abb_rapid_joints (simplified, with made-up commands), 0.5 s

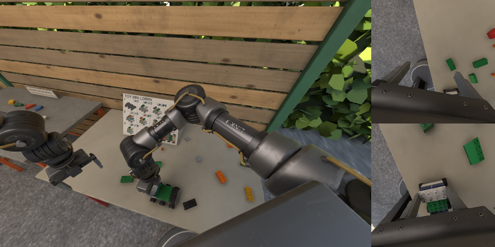R joints 88 -11 -114 99 -67 -5 -35, 379 45 91, 0 0 -100, 82 -58 0, 63. L joints 111 38 -128 115 -61 5 -166, 473 295 190, 0 0 -100, 52 -85 0, 110. Torso joints 788. Base. Camera 128 -27 708, 68 -24 -70, -33 -94 0
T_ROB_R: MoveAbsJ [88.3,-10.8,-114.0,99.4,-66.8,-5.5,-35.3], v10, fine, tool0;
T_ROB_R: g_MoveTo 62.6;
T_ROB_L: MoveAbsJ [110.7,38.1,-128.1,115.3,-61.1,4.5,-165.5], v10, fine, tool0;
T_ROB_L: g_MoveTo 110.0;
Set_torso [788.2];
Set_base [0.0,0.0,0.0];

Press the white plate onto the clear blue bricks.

T_ROB_R: MoveAbsJ [87.2,-11.1,-114.9,98.3,-66.3,-6.2,-36.1], v20, fine, tool0;
T_ROB_R: g_MoveTo 51.3;
T_ROB_L: MoveAbsJ [110.7,38.1,-128.1,115.1,-61.0,4.6,-165.6], v10, fine, tool0;
Set_base [0.1,0.0,0.0];
